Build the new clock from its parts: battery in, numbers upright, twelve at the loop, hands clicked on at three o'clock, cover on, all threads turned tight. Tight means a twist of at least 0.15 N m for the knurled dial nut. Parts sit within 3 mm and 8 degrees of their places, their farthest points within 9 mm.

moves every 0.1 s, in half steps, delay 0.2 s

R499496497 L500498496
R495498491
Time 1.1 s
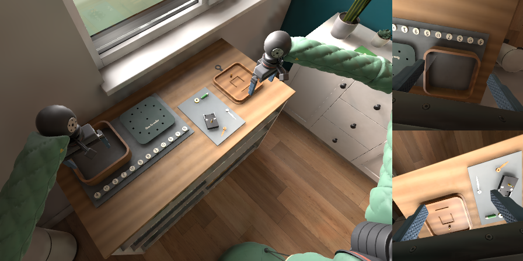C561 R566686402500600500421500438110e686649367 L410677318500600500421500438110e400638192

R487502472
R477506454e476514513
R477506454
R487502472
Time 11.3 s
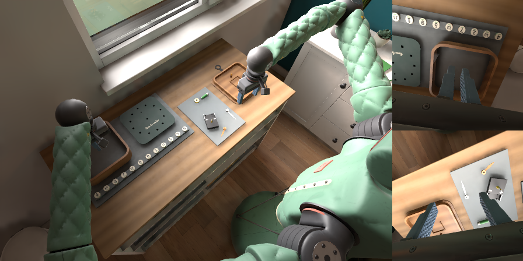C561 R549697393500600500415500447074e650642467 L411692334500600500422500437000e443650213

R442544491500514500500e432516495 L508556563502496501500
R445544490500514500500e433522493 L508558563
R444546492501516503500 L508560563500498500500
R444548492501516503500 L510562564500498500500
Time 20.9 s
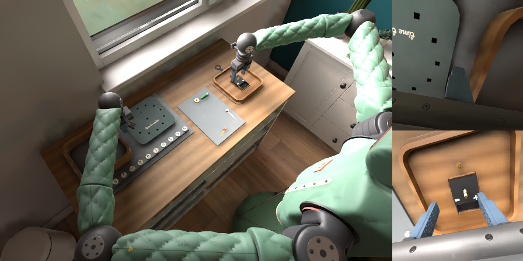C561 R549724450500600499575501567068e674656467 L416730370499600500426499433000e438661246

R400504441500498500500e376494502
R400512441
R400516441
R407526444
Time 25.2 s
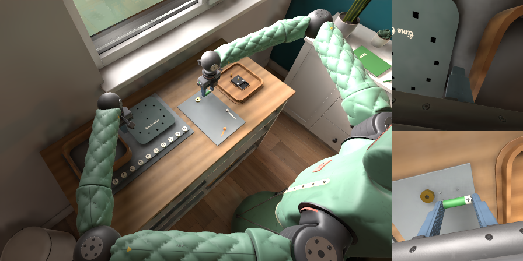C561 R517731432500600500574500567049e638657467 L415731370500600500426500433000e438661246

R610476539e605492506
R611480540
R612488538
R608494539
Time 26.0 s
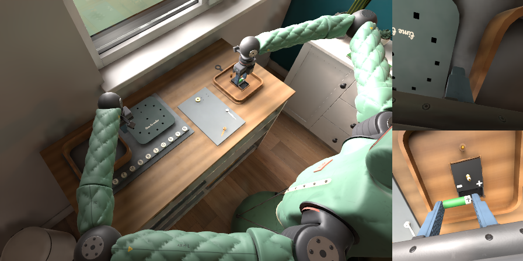C561 R560728447500600500574500567049e684658466 L416730370499600500426499433000e438661246

R507520499
hold
hold
hold
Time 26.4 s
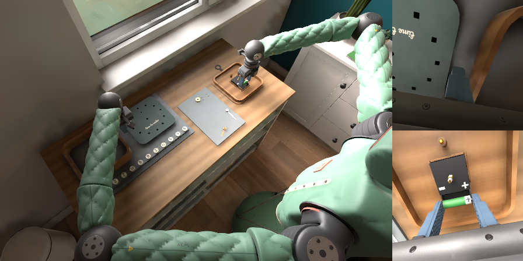C561 R563733448500600500574500567049e687660465 L416731370500600500426500433000e438661246

hold
hold
R497496497
hold
hold
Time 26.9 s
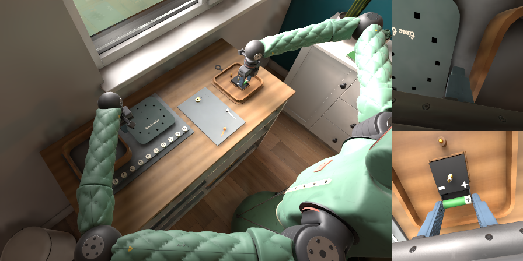C561 R563733448500600500574500567049e687660465 L416730370500600500426499433000e438661246

hold
R502508496
R502516496
R501518498
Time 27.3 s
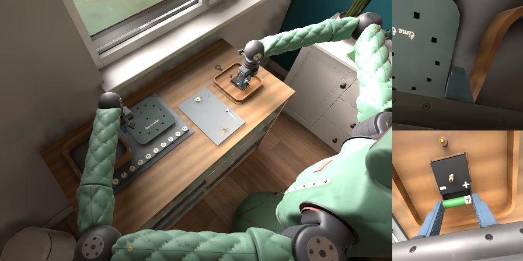C561 R563734448500600500574500567049e687660465 L416730370500600500426499433000e438661246

R501510498
R501504498
hold
hold
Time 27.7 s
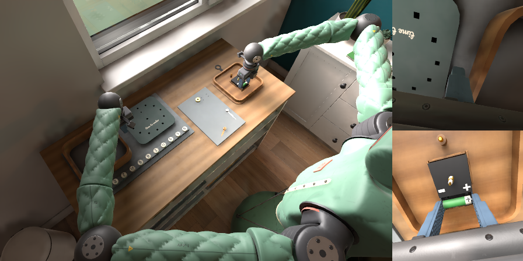C561 R563737448500600500574500567049e687661466 L416730370500600500426499433000e438661246

R499498497500500500510
R499498497500500500508
hold
R501498498
hold
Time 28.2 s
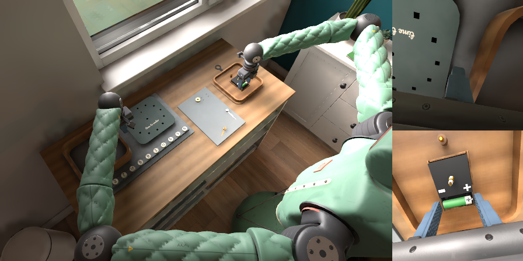C561 R563737448500600500574500567057e686661466 L416730370500600500426499433000e438661246

hold
R503490499
R503484499
R502482496
R502486496
R501490498
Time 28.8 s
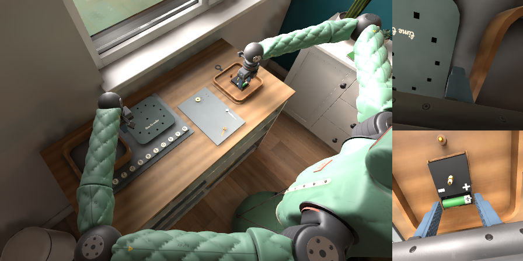C561 R563735448500600500574500567057e687661466 L416730370500600500426499433000e438661246

hold
hold
R501498498500500500463
hold
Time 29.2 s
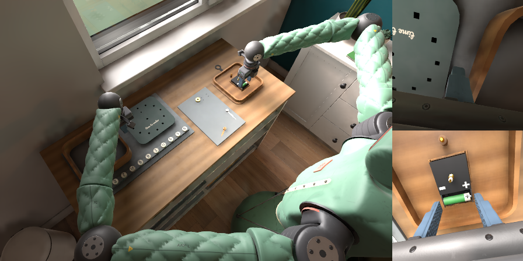C561 R563734447500600500574500567057e687660465 L416730370500600500426499433000e438661246

hold
hold
hold
hold
R501502498
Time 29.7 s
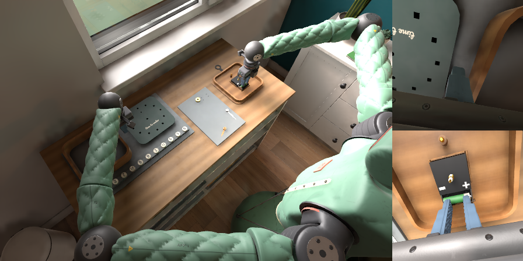C561 R563734447500600500574500567020e687660465 L416730370500600500426499433000e438661246

R501512498
R501518498
R501520498
R502520496
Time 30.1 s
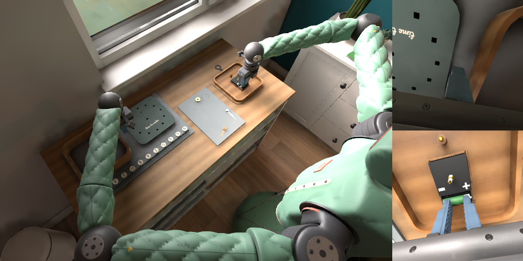C561 R563736448500600500574500567020e687661466 L416730370500600500426499433000e438661246

hold
R502510496
R502502496
R502500496
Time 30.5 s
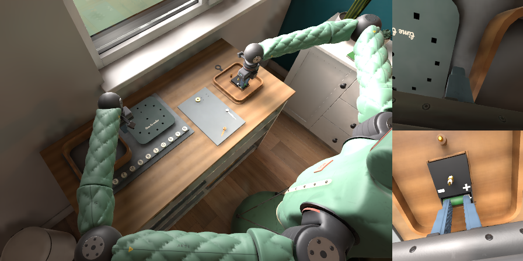C561 R563737448500600500574500567021e687662466 L416730370500600500426500433000e438662246

R502498496
hold
hold
hold
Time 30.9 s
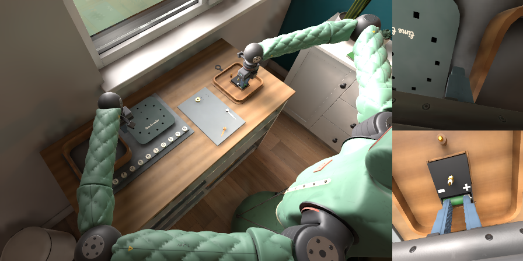C561 R563737447500600500574500567020e687662466 L416731370500600500426499433000e438662246

R497480497500500500480
R484462492e473484505
R450452479e438474511
R415456465
R390466456
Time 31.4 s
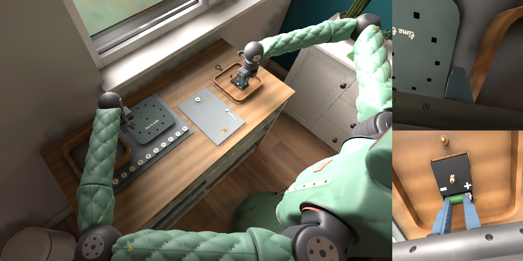C561 R561732447500600500574500567004e682659466 L416730370499600500426499433000e438661246

R380474454
R380482454e362488503
R379484453
R380486454
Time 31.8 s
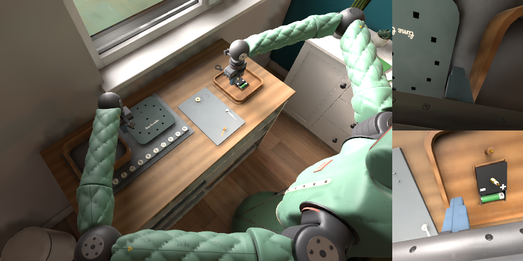C561 R538726439501600500574500567000e657655469 L415731370500600500426500433000e438661246

R380488454
R379492453e360500475
R382494455
R380496454
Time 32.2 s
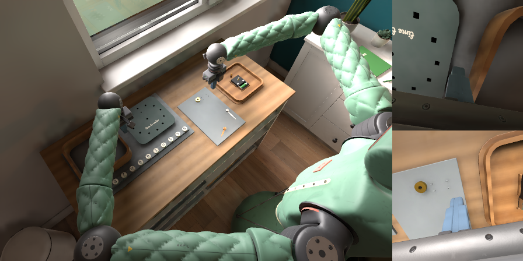C561 R513724430501600500574500567000e630654466 L415730370500600500426500433000e438661246

R384498455
R380500456
R383504457e374516444
R388512457e378520439
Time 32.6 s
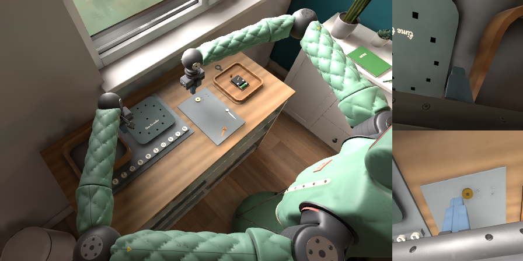C561 R487724420501600500574500567000e604654458 L415731370500600500426500433000e438661246

R399518462e395522441
R427526473
R460526486
R488516497
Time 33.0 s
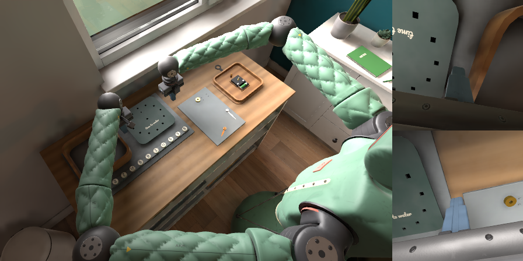C561 R464727412501600500574500567000e584656447 L415731370500600500426500433000e438661246

L504494500500500500500
R504498502 L503496499
hold
hold
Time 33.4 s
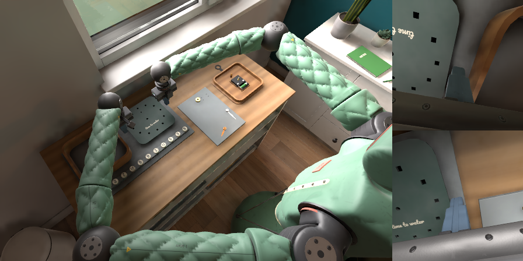C561 R461731411500600500574500567000e582658446 L416730370500600500426500433000e438661246

hold
R505496503
hold
R505496503
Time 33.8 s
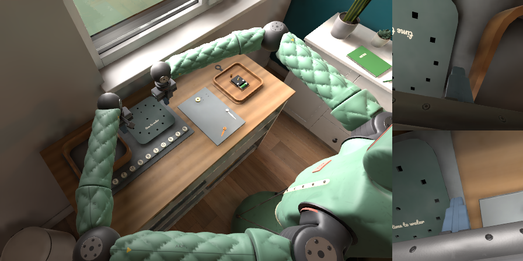C561 R461731411500600500574500567000e582658446 L415731370500600500426500433000e438661246

hold
R502498501
hold
R502504501 L502502501
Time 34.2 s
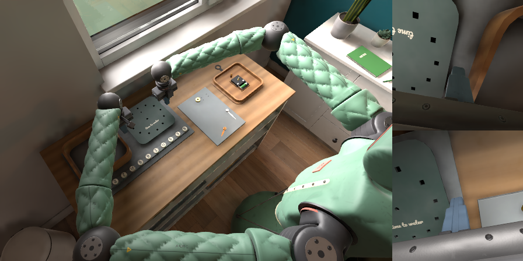C561 R461731412500600500574500567000e583658447 L415731370500600500426500433000e438661246

R501514498 L502514501
R497524497 L504524502
R495526496 L503526503
R494520495 L506520505
R494506493 L510508507
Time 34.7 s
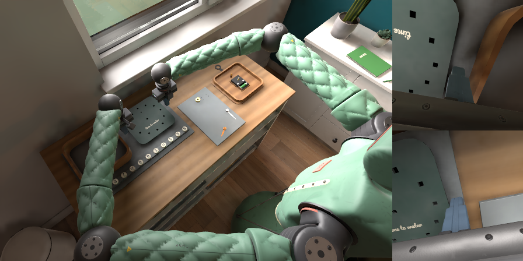C561 R461735411500600500574500567000e581660446 L415734370500600500426500433000e438663246

R494496493 L510498507
R496494494 L510494507
R498496495
L507496503
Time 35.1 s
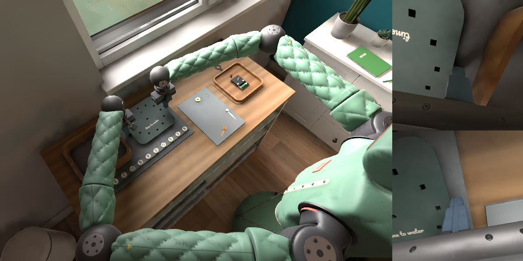C561 R459737410500600500574500567000e580661445 L416737372500600500426500433000e438664247

hold
hold
R502484496 L511482505
R507470499 L516468509
